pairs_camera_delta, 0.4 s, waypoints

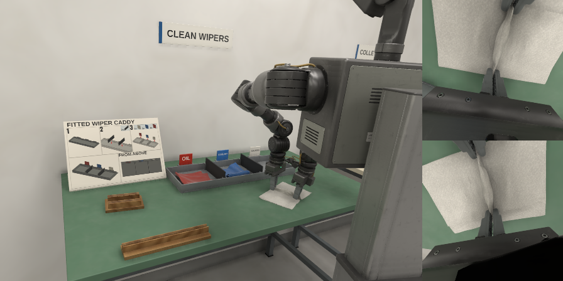R 374 242 1269, -18 91 38, 66 -17 73, 5. L 286 216 1341, -6 96 28, -66 17 -73, 4. Base. Camera 583, 6 -96 -28

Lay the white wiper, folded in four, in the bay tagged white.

R: position x=+2 y=-4 z=-1 rotation rx=-0.2 ry=+0.0 rz=-0.4 grip=-1 | L: position x=+0 y=-6 z=-1 rotation rx=-0.1 ry=+0.0 rz=+0.1 grip=-4 | base forward=+0 left=+0 turn_left=+0.0
